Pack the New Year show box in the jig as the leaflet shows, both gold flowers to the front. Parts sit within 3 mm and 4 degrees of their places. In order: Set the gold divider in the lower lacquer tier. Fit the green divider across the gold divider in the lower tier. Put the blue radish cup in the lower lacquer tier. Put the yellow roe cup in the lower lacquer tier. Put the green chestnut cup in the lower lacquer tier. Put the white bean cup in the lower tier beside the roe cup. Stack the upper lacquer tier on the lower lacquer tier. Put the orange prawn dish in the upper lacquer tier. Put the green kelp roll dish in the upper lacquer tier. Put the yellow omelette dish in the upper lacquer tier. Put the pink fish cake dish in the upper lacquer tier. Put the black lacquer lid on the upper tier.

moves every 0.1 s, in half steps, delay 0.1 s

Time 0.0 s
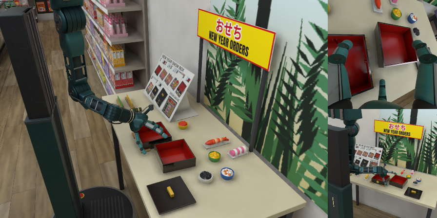C530 R487686502570569483477499403148t500416653i573542653m427542653e395641540

hold
R504486499502504498500t500506500i495497500m505497500
R511462495506510497500t500512500i490494500m510494500
R515444494511518493500i490494500m510494500
R519434494513524492500t500509500i491495500m509495500
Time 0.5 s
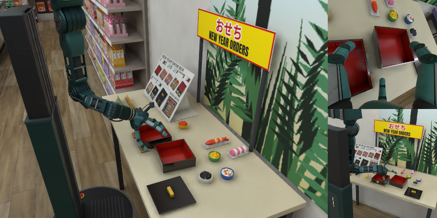C530 R489681501570569481472503404135t500424653i565538653m434538653e394641540

R523434493515526490500t500506500i491495500m509495500
R530440490518528488500t500505500i491495500m509495500
R540460485516524488500t500505500i491495500m509495500
R551482481513520490500t500507500i491495500m509495500
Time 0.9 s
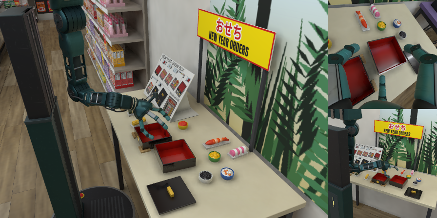C530 R494668500571566476454517413113t500433653i555532653m445532653e394641540

R543494483509514493500t500508500i491495500m510495500
R521498493t500508500i490494500m510494500
Rt500508500i490494500m510494500
Rt500508500i490494500m510494500
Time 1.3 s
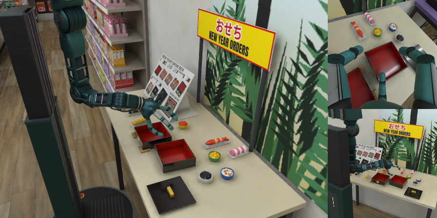C530 R501666497571565473448523418090t500442653i544526653m456525653e398642536

Rt500508500i490494500m510494500
Rt500508500i489494500m511494500
Rt500511500i489494500m511494500
Rt500512500i489494500m511493500
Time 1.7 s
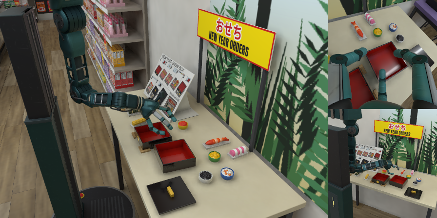C530 R501666497572565473449523417065t500452653i532519653m468519653e398642536

Rt500512500i489493500m511493500 B493500508
Rt500513499i489494499m511494499 B480500524
R496498501t500513499i494497499m506497499 B464499542
Rt500513500i495497500m504498500 B453498556
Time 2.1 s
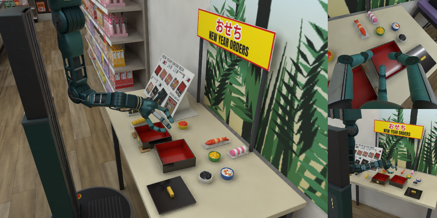C530 R499667501572565476452523415036t500467653i520512653m480511653e394642536

Rt500511500m502499500 B449497561
R492496499t500503498i492496497m508495497 B452497556
Rt500501500i499500500m501499500 B461498543
R510504499t500503499i497498498m503498498 B477499525
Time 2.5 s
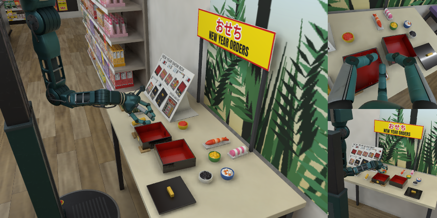C530 R479666515576564489468523408020t500478651i515508652m485508651e373642532

R512506500t500510497i491495495m509495495
R512506502500500500500t500500501i502501501m498501501
Rt500498501i502501501m498501501
Rt500497502i507504503m493504503
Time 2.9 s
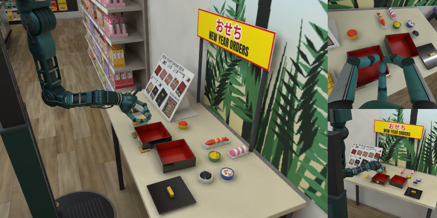C530 R478667517576564492470523407013t500482651i511507650m489507650e367642530

Rm496502502
hold
hold
hold
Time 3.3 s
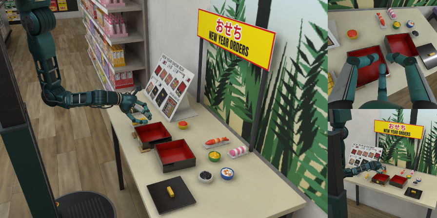C530 R477666516576564492470523407022t500481652i516509652m483510653e367642530

R501502522490492497500
R496500544479482493500
R490500557467474490500
R489500565460468485500
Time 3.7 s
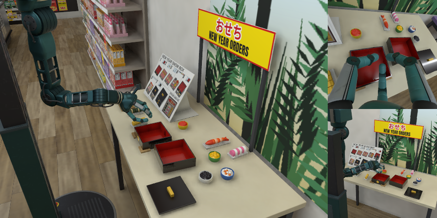C530 R477666524580559492482511402022t500481652i517510652m483510653e364641530

R491502567456464482500
R493502568454464482500
R495502566452464482500
R494502564450464481500
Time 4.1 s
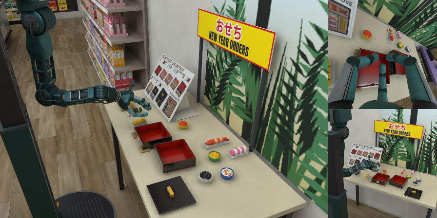C530 R475666539589545496507477403022t500481652i517510652m483510653e359641529

R492502561450464483500
R492502559450464485500
R494500558447466489500
R494500558447468489500
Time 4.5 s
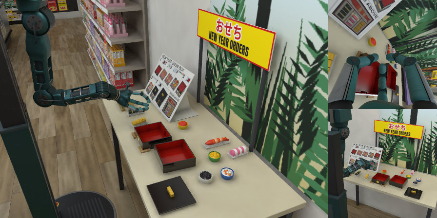C530 R474666551594535504524445420022t500481652i517510652m483510653e358641527

R492500557447468491500
R491502555446468493500
R491500553446468495500
R489500553446468497500
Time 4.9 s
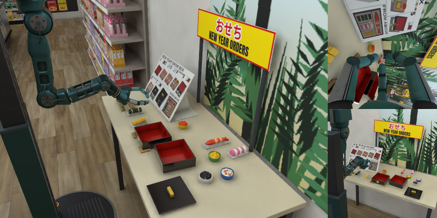C530 R472666563594531513534417456022t500481652i517510652m483510653e361641525

R487498551446468497500
R485500549446466499500
R485500549447466501500
R484502548447466503500
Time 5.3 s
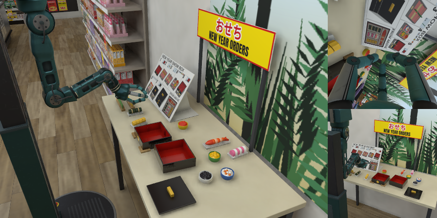C530 R469666575590537523537407502022t500481652i517510652m483510653e368642526

R484506546447466503500
R484508544449464505500
R482508544451462508500
R482510542451462508500
